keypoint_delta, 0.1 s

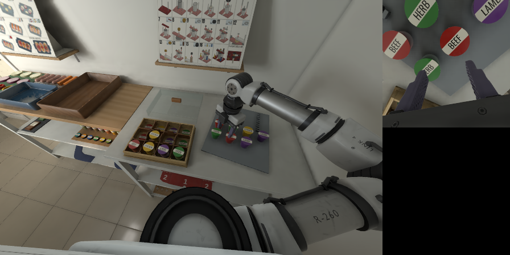R 152 442 368, 0 100 0, 56 0 -83, 58. Base. Camera 535, 0 76 65, 100 0 0

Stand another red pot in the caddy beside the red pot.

R531500499501500500500500500
